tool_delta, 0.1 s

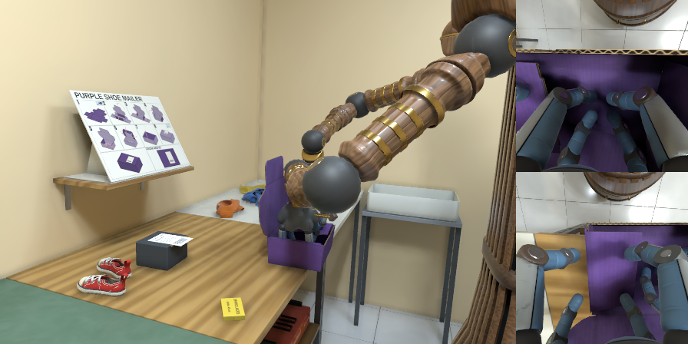R 195 378 1316, 0 100 0, -90 0 -44, 103, tips 0 -61 179, 63 -1 179, 0 62 178, -64 0 179. L 150 445 1200, 10 95 29, 44 22 -87, 28, tips 0 24 178, 25 0 179, 0 -24 179, -25 0 179. Base. Camera 471, 1 16 99, 100 -3 0

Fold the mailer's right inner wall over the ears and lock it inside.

R503504512500500500495t500502500i496501500m501497500r505500500 L498504509500501500511t500511505i500500500m500500500r489506504 B500500500
